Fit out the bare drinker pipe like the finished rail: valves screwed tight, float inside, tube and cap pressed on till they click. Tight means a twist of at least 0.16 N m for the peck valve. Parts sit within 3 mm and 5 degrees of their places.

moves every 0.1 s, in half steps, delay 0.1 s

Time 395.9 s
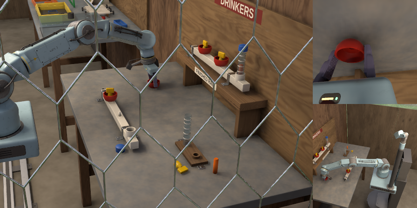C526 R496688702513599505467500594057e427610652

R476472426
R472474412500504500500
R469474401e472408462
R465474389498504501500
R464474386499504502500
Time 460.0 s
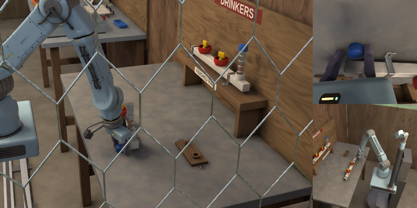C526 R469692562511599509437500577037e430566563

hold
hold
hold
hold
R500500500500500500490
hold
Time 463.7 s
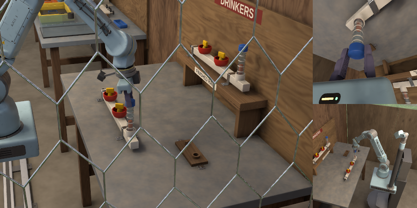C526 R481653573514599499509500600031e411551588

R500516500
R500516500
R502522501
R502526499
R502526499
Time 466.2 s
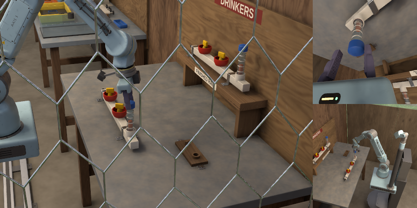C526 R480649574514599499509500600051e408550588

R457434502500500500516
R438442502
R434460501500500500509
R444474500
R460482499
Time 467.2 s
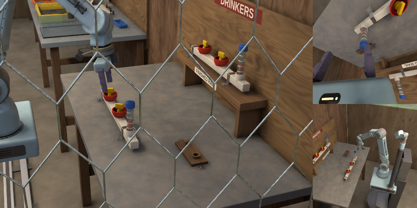C526 R463635575514599499509500600072e386541584

hold
hold
hold
hold
hold
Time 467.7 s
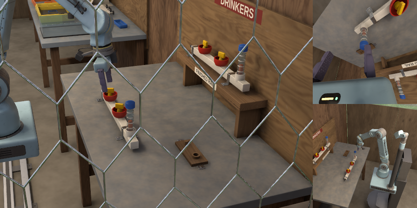C526 R463635575514599499509500600072e386541584

hold
hold
hold
hold
hold
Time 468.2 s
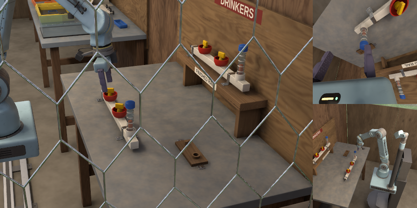C526 R463635575514599499509500600072e386541584

done
